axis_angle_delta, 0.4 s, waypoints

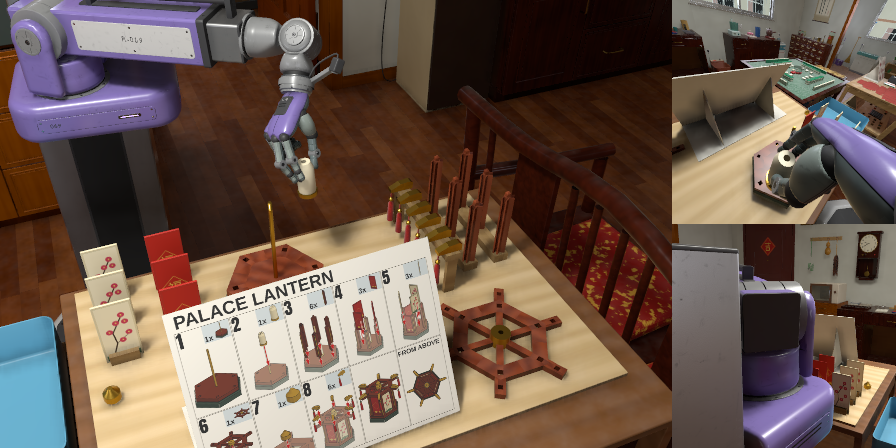R 463 424 1052, 32 30 -90, 57 -82 -7, 29, tips 14 32 122, 23 76 123, 3 77 127, -8 31 78, -18 32 70. Base. Camera 1517 211 1803, -75 19 -64, 25 97 -1

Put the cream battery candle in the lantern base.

position: 4.7 -6.1 4.8; rotation: 0.00 0.04 -1.00 9.6; gripper: 1.5; thumb: 0.1 0.5 -0.2; index: 0.0 -0.2 0.0; middle: 0.0 -0.3 -0.1; ring: 0.0 0.0 -0.1; little: 0.0 0.0 0.0
